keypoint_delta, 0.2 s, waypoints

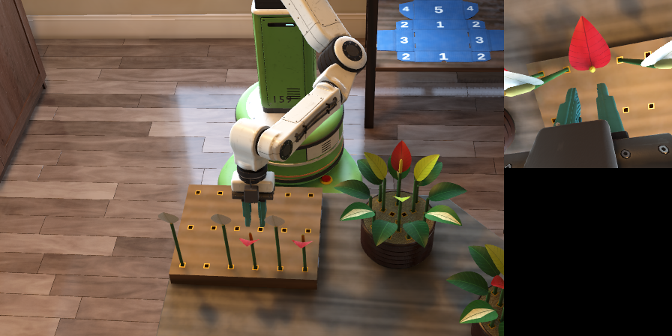R -105 1393 1221, -3 97 -23, -99 0 11, 24. Base. Camera 2351, -6 71 71, 100 8 0

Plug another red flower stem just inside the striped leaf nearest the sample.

R489527493499499496499500496 B500500500
